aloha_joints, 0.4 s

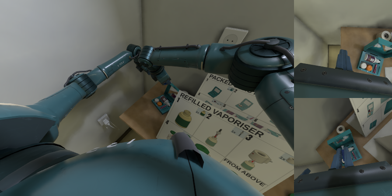R joints 99 -13 -111 62 77 -93 -48, 544 38 228, 41 -44 -80, -81 -57 -11, 9. L joints 63 26 -52 62 -119 69 -9, 675 184 166, 42 -27 -86, -56 -83 -1, 0. Torso joints 454. Base. Head 17 49. Camera 104 23 579, 63 19 -75, 29 -96 0
[1.101, 0.460, -0.912, 1.086, -2.077, 1.202, -0.164, 0.00, 1.728, -0.231, -1.935, 1.083, 1.340, -1.624, -0.845, 0.08, 0.454, 0.000, 0.000, 0.000, 0.297, 0.854]

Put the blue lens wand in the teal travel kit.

[1.101, 0.460, -0.911, 1.087, -2.076, 1.203, -0.165, 0.00, 1.579, -0.217, -2.060, 1.180, 1.236, -1.485, -0.813, 0.05, 0.453, 0.000, 0.000, 0.000, 0.296, 0.853]
